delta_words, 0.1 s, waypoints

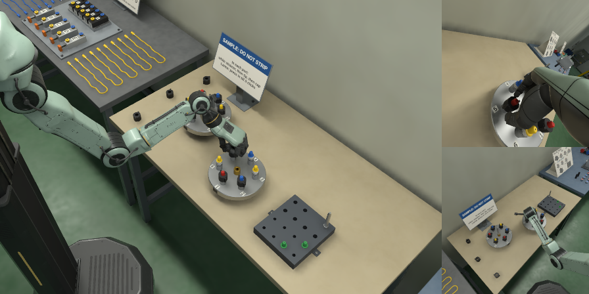R 43 1349 1154, 0 100 0, 93 0 -36, 28, tips 20 24 149, 19 89 150, 8 52 89, -13 48 79. Base. Camera 2328, 0 75 66, 100 0 0

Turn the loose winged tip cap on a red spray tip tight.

R right 0 tipaway 0 open 1t500499500i500499500m500500499r500500499 B500500500
